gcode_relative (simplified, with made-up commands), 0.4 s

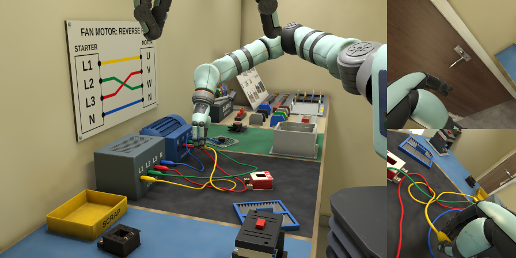R 447 -368 72, 0 0 -100, 37 93 0, 7, tips 13 28 104, 20 49 105, 6 48 105. L 467 310 392, 0 0 -100, -100 0 0, 80, tips 13 6 104, 18 -86 105, 3 -86 105. Base. Camera 489 601 391, -2 -96 -27, -100 2 -1

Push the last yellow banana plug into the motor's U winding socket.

T1 G91 G1 X4.0 Y-8.3 Z-15.0 A0.2 B0.1 C-0.3 S0.0
T2 G91 G1 X0.4 Y-0.3 Z-0.1
